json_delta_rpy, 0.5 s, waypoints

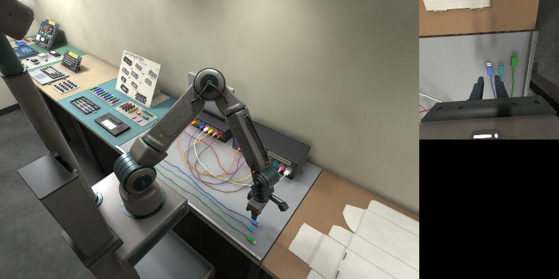R 319 -350 65, -1 1 -100, -100 -1 1, 24. Base. Camera -180 -532 890, 58 49 -66, 64 -77 -1

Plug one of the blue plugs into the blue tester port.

{"arm": {"position": {"x": -2.0, "y": -2.8, "z": -55.0}, "rotation": {"roll": -0.4, "pitch": 0.0, "yaw": 2.2}}, "base": {"forward": -0.1, "left": 0.0, "turn_left": 0.0}}
